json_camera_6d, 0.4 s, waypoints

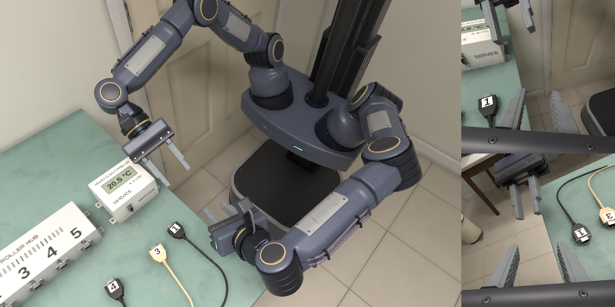R -126 46 716, 62 78 9, -76 63 -15, 48. L -32 127 697, -50 -28 82, 85 -30 43, 32. Camera 1556, 3 -60 -80
{"right": {"position": [-0.126, 0.046, 0.716], "rotation": [0.174, -0.030, -0.984, -0.762, 0.629, -0.154], "gripper": 0.048}, "left": {"position": [-0.032, 0.127, 0.697], "rotation": [-0.122, -0.912, -0.391, 0.855, -0.297, 0.426], "gripper": 0.032}}

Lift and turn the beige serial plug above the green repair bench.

{"right": {"position": [-0.126, 0.055, 0.716], "rotation": [0.172, -0.028, -0.985, -0.760, 0.633, -0.150], "gripper": 0.048}, "left": {"position": [-0.040, 0.129, 0.702], "rotation": [-0.124, -0.917, -0.379, 0.861, -0.289, 0.419], "gripper": 0.032}}
